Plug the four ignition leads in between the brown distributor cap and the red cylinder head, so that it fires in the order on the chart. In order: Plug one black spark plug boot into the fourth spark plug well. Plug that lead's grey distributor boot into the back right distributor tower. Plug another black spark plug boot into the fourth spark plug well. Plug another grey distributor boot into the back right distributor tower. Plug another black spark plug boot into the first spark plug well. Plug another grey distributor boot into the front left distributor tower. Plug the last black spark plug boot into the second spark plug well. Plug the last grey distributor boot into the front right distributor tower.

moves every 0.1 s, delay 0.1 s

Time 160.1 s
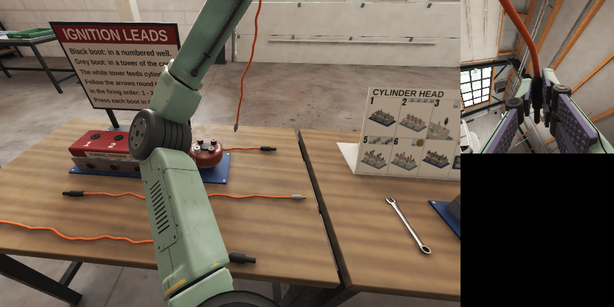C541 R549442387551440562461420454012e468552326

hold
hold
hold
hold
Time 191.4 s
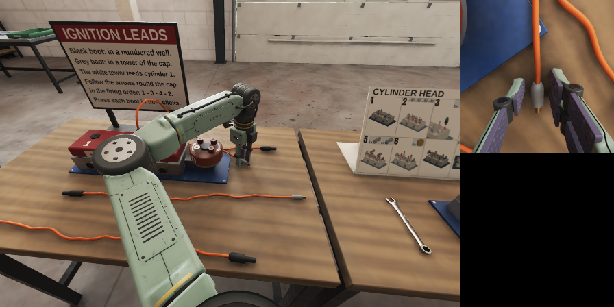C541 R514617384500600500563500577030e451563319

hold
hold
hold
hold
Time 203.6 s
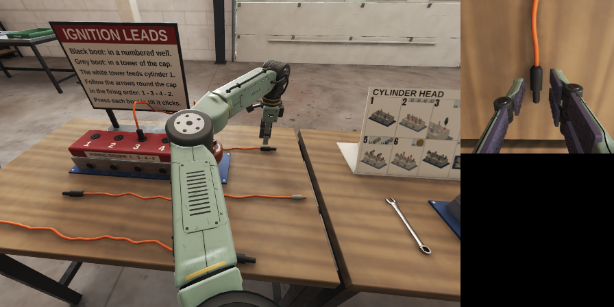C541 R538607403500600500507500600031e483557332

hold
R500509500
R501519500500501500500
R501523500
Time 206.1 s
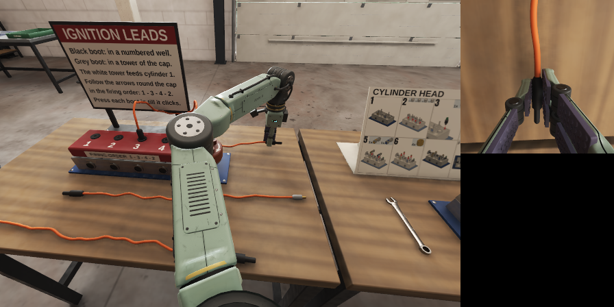C541 R545606403503600509513491599012e482556332

R523458502515509495500e492481492
R523458502515509494500e492483492
R523458501515509494500e492484492
R522459500515509494500e491486492
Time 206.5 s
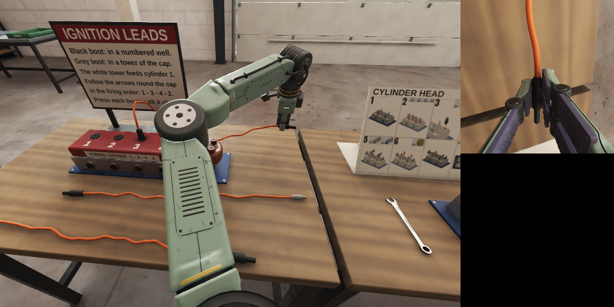C541 R554587403513595529525468592012e479548329

R521460500515508493500e491490493
R521459500515508493500e492501497
R520459500515508493500e493504499
R520459499515508492500e492499497
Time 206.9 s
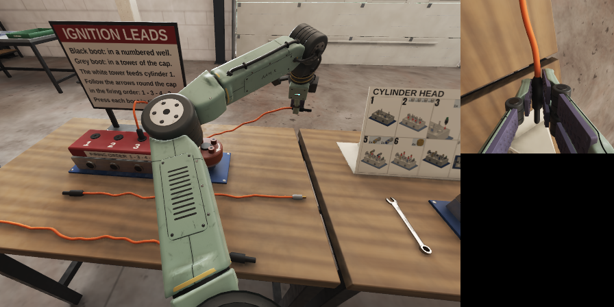C541 R564569403526584547531446578012e476546327

R519458498515507492500e492495495
R519456498516507492500e493495495
R518458498515507492500e494496496
R516457497515506491500e493497496
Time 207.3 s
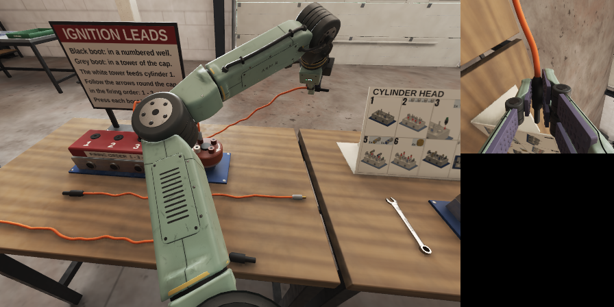C541 R572551402541568561531427561012e473544325

R514457496515506490500e492498496
R513456496515506490500e492499496
R513454495515505490500
R511454494515504490500
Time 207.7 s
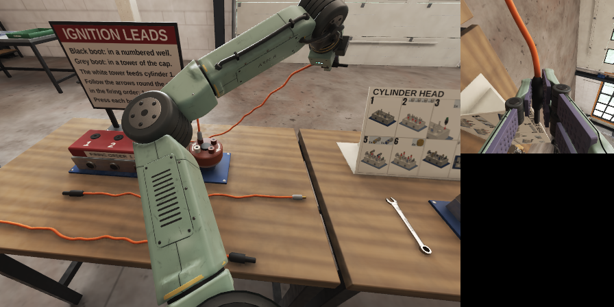C541 R578532401554547570524412541012e471543323

R510452493516504490500
R509450492516504490500e496499498
R509449490515504489500e498497498
R507448489515504489500e500498499
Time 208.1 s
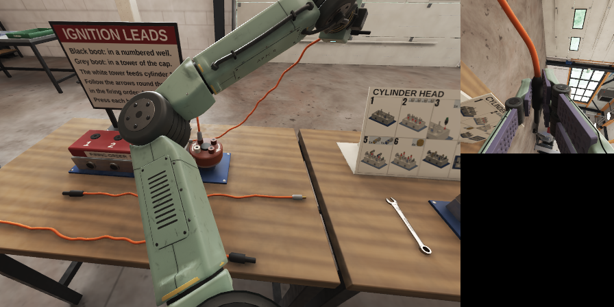C541 R582511397564522574511402519012e470543323

R506448487515503489500e501500500
R506448485514502489500e503499501
R505450483513502489500e504498501
R503451480513502489500e504498501
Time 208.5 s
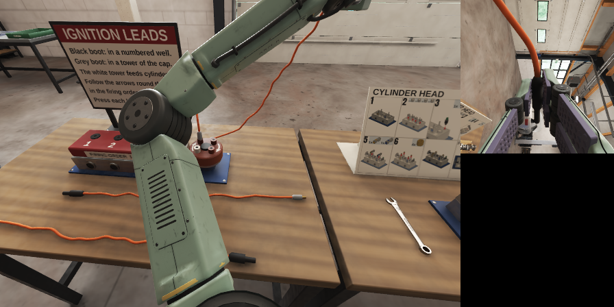C541 R584488391568496573496400498012e471542323

R502452477513501489500
R501455472512501490500
R500459467512501491500
R497463462511500491500
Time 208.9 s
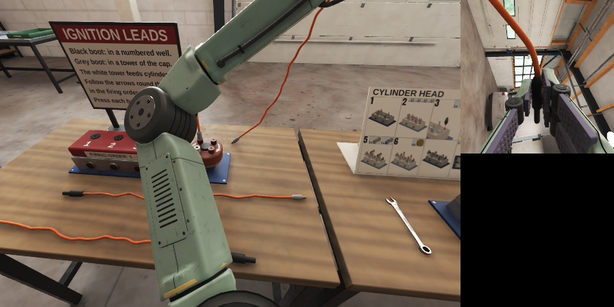C541 R584469379567473569481404481012e473541324

R496467459510499491500
R497472462509499492500
R497477468508499493500
R498483477506499495500e505497500
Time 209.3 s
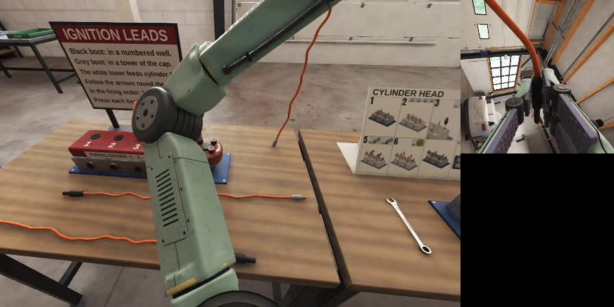C541 R583457363562457566471410468012e476541325

R499487484504499496500
R499492492
R500498497501499499500
R500500500
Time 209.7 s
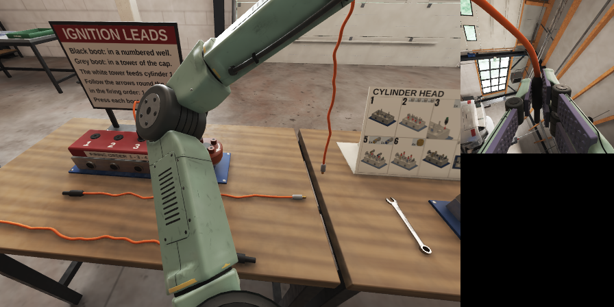C541 R582453358559452565468412465012e477540325

hold
hold
hold
R498511499
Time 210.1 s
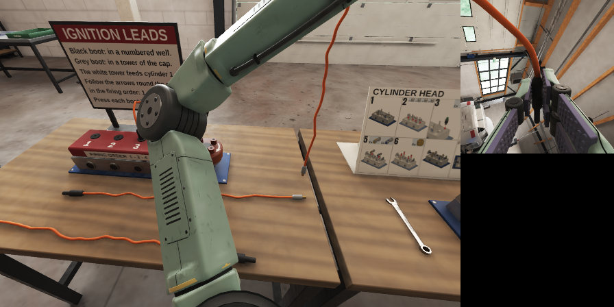C541 R583453358559452565468412465012e477540325

R496524498501500501500
R494537498505500505500
R493544498509500509500
R488548498511499512500
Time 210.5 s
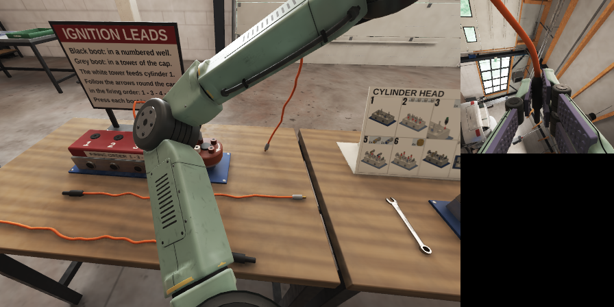C541 R580467357562452562474413458012e470550326

R483547498512498513500e458525486
R476543500512498514500
R469540502512497515500
R461535504512496514500
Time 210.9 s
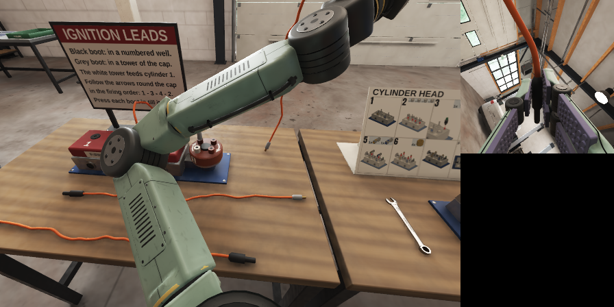C541 R570486357569454556492419442012e450561317

R457530504511495514500
R454527505510495513500
R452526505509495513500
R452525505507494512500
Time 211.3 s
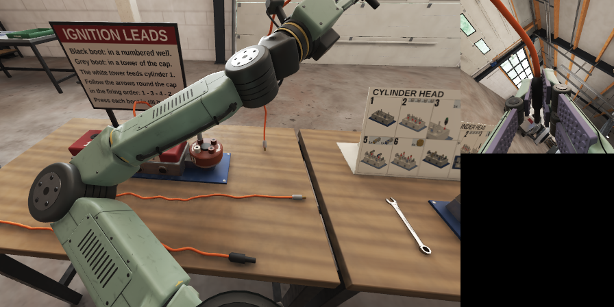C541 R551499359573459555512429431012e430565297

R452524505506494512500
R452524505506494512500
R452524505505494512500
R451525504504493511500
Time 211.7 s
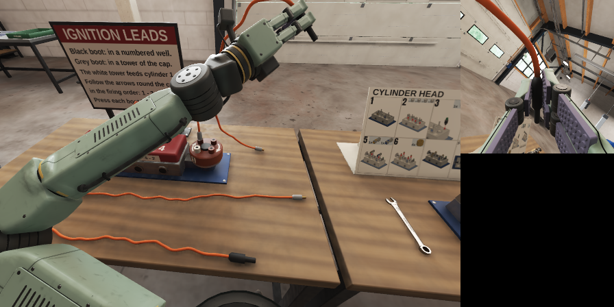C541 R530510361574467558530439427012e419564272

R453526504503493511500
R455528505502494511500
R454529505501494511500
R456530505501494511500
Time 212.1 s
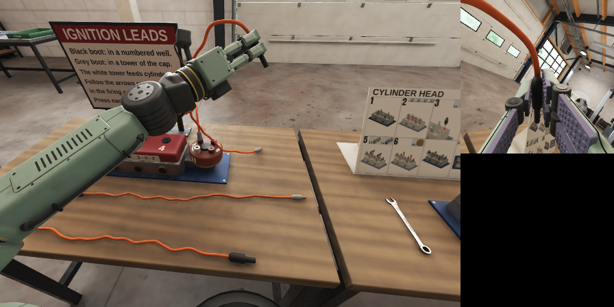C541 R510522362573476564546448428012e416562251

R456532505500493511500
R457533505500494510500
R457534504500494510500
R457535505499494510500e503496475
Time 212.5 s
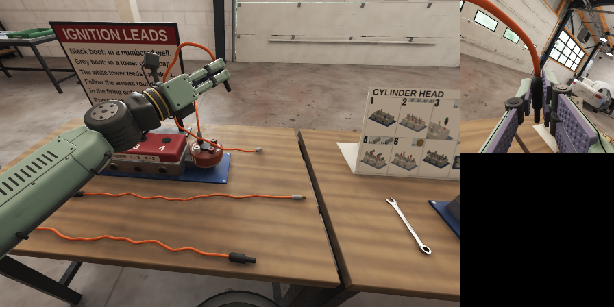C541 R491536364569486571560456433012e416563238

R458534505499493511500
R459534505499493511500
R458536506499493511500
R458536508500493511500
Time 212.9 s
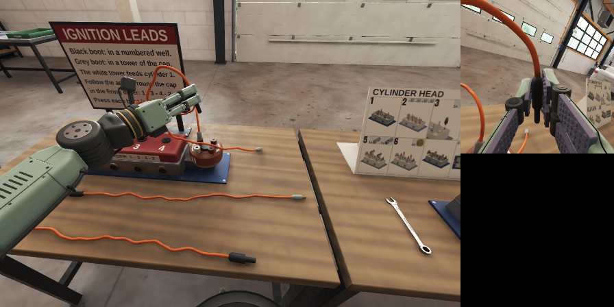C541 R472551366563497577572466440012e417563230

R460535509500493511500
R460536511500492511500
R461536513501491511500
R463536517503490512500e498510504
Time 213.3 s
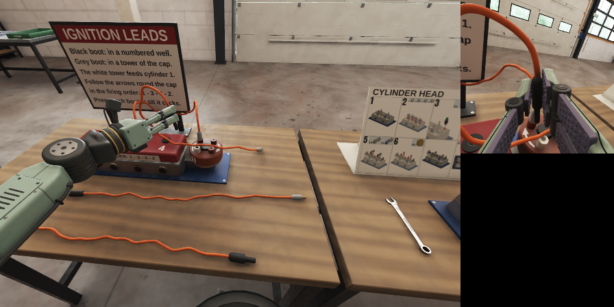C541 R455566371554505584583479448012e417567229

R467535520505489512500
R478527520506490509500
R490518518507492506500
R498511514507494505500
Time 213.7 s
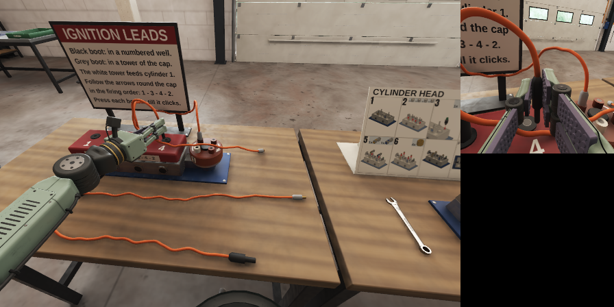C541 R445578379541504591591495459012e416576233

R501506509506496503500
R502502504504498501500
hold
hold
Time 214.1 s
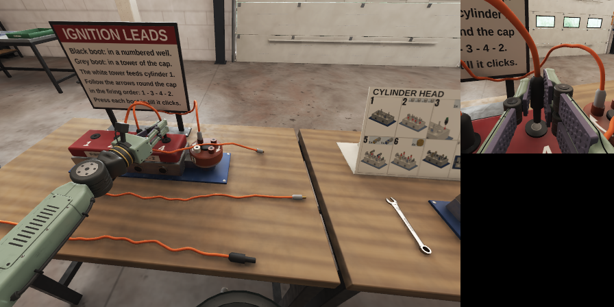C541 R445580381538500593593500462016e415583234

hold
hold
hold
hold
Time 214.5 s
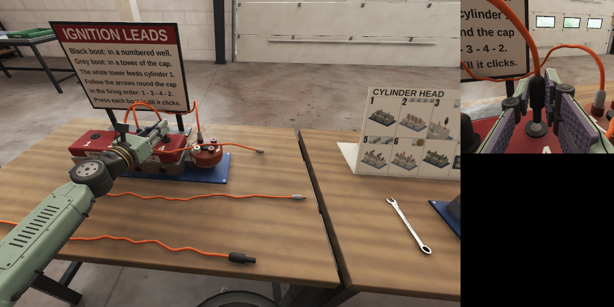C541 R445580381538500593593500462017e415583234

hold
hold
hold
R500501501
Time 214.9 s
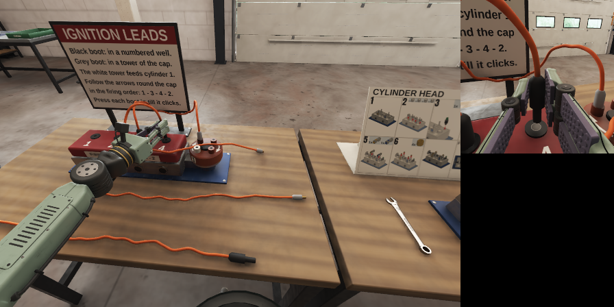C541 R445580381538500593593500462018e415583234

R500503502499500501500
R500505502498500501500
R499506501
R499506501499500500500
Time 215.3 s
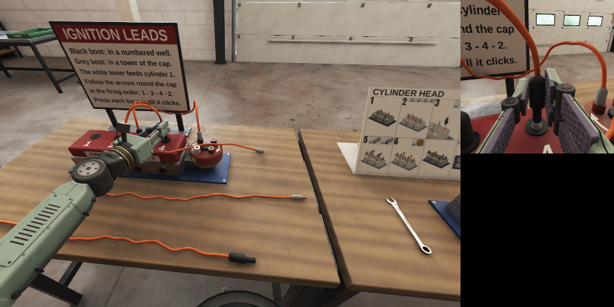C541 R445582382538502593593500462018e415582235

R500506500
R500506500
R500506500
R500507501
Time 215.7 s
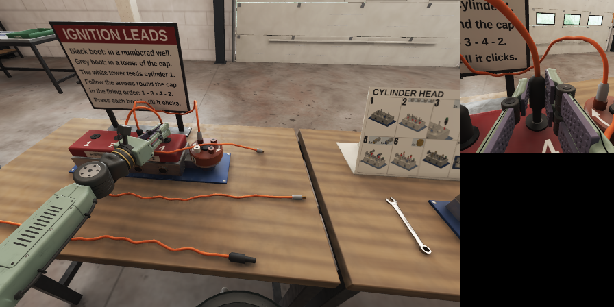C541 R445583382538501593593500462018e415584235

R500509501
R500506501
R500507501
R500508501
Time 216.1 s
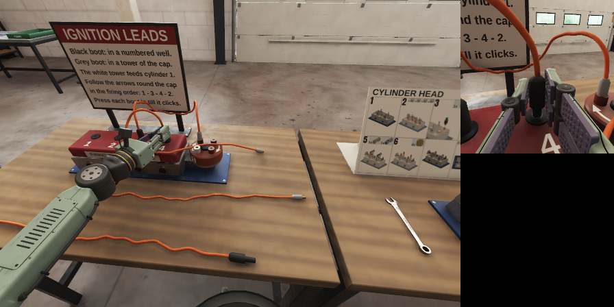C541 R445586382538502593593500462018e416585235

R500507501499500501500
R500508501
R500510502
R500511502
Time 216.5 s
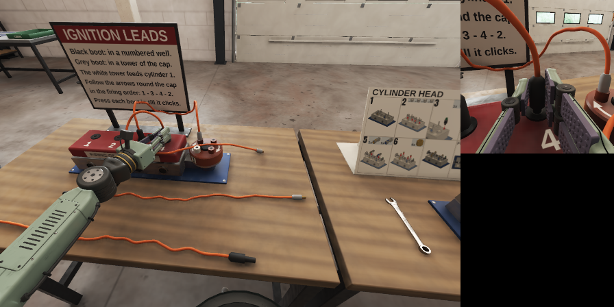C540 R445587382538502593593500462018e416586236

R500513502498500500500
R500512502
R500511502
hold
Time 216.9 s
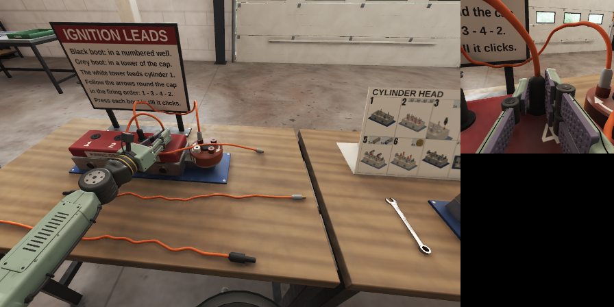C540 R445589382538502593593500462018e416588236

R500508502
R500506502499500500500
R500504501
R500501501
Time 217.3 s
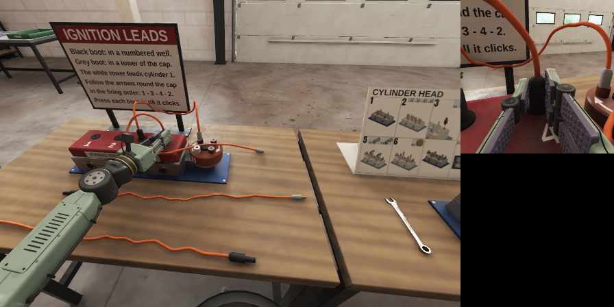C541 R445589382538502593593500462018e416588235

R500499501
R500498501
hold
hold
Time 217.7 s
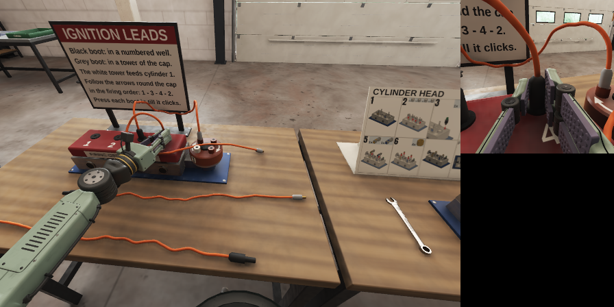C541 R445589382538503593593500462018e416587235

R500500500
hold
hold
hold
R500500500500500500513
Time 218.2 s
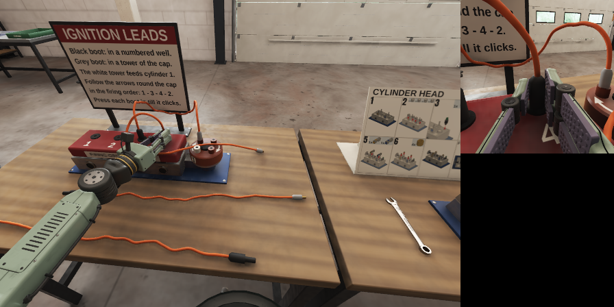C541 R445589382538502593593500462018e416587235

R500499500
R500498500
hold
hold
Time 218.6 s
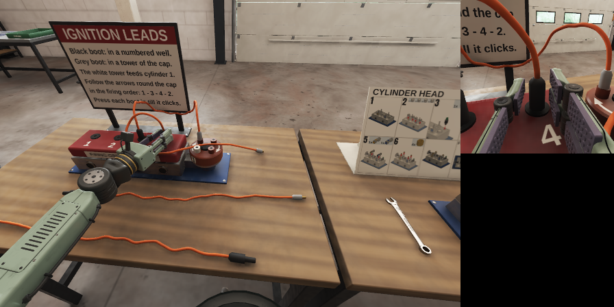C541 R445589382538502593593500462031e416586235

hold
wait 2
R498501497
R495501488
R492500481499498500500
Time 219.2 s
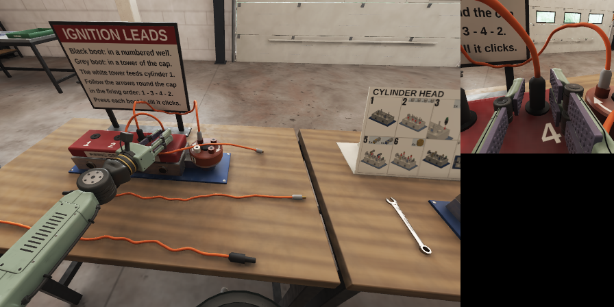C541 R444589380538503593593500462031e416587233

R491497480499493498500
R493492485500489495500
R497488493500487493500
R499485500501486492500
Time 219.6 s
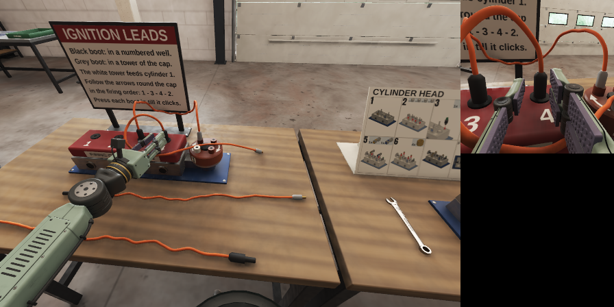C541 R442586374524501597597494476031e418584224

R500484501501485490500
R500484499501485490500
R501483495501485490500
R502483493501485490500
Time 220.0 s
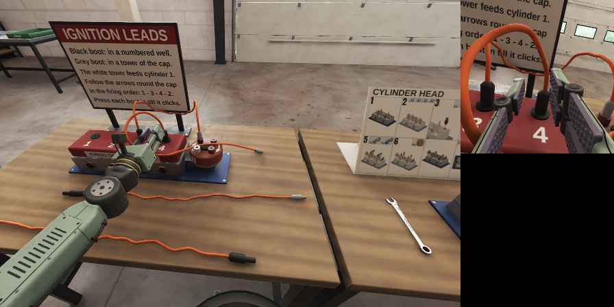C541 R442579373502498600598479498031e417579224

R501483491500485490500
R501483490500485489500
R502482491499486489500
R503482493499486489500e498482516
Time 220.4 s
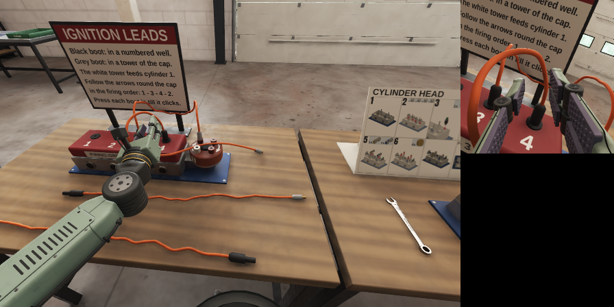C541 R442571369480500598592464518031e417572226

R503481495499486489500
R505480497499487488500
R509478498498487488500
R513478498498487487500
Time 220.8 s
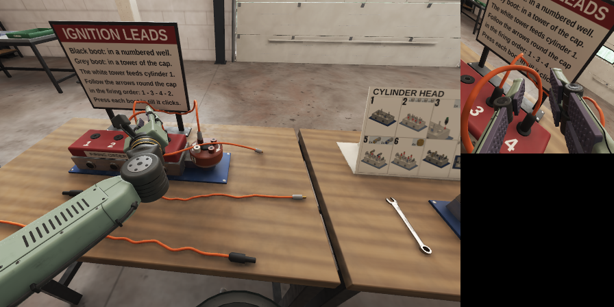C541 R445563367462507592579450536031e416562236

R517479498498488487500
R521480497498489486500
R526482494497490485500
R532483490496490485500
